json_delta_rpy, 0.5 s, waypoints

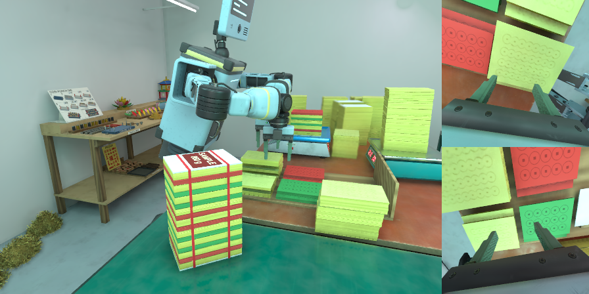R 386 -301 132, 0 -2 -100, 100 -2 0, 76. L 333 -138 132, -1 1 -100, -100 3 1, 75. Base. Camera 445 -1342 464, -25 93 -27, 97 26 -2

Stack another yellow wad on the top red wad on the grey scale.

{"right": {"position": {"x": 0.0, "y": -0.7, "z": -0.3}, "rotation": {"roll": 0.1, "pitch": 0.0, "yaw": 0.0}}, "left": {"position": {"x": 0.1, "y": -0.7, "z": -0.1}, "rotation": {"roll": 0.1, "pitch": 0.0, "yaw": 0.0}}, "base": {"forward": -31.3, "left": -72.6, "turn_left": -2.5}}
